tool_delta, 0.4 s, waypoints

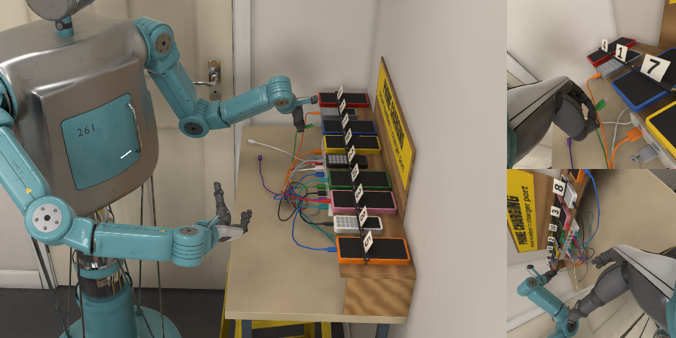R -45 871 1152, 7 -21 98, 58 80 13, 96, tips 15 -12 123, 21 106 124, 4 106 125. L 154 940 1604, 31 95 -1, -3 0 -100, 0, tips 16 -39 106, 19 -53 109, 6 -45 62. Base. Camera 1072, 0 56 83, 100 0 0

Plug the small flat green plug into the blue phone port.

R500500500t500500500 L503499501505489496500t503491495i502509494m500500500 B500500500
